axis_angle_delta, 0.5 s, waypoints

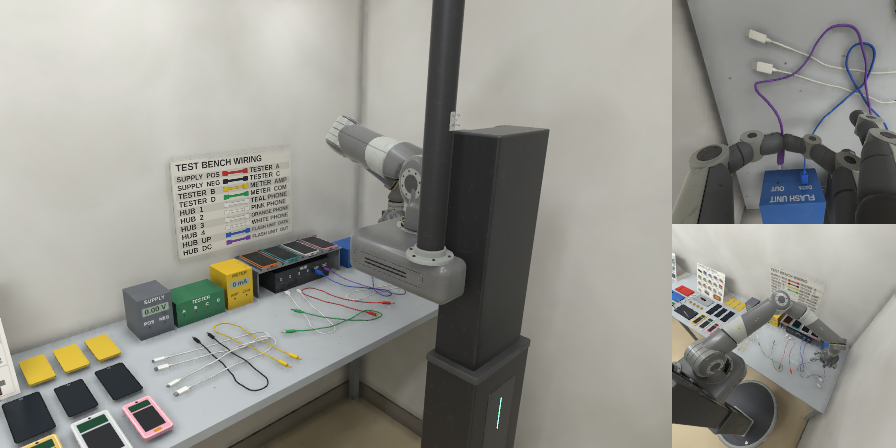R 529 -426 93, 4 1 -100, 10 100 2, 0, tips 0 -13 158, 30 94 176, 0 7 160, -30 95 176. Base. Camera -559 854 721, 71 -64 -30, -67 -74 1

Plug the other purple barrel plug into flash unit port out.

position: 7.9 -2.1 -5.2; rotation: -0.08 -0.05 1.00 9.2; thumb: 0.0 0.8 -0.4; index: 0.0 0.0 0.0; middle: 0.0 -1.2 -0.7; ring: 0.0 0.1 0.0
base: 0.0 0.0 0.1
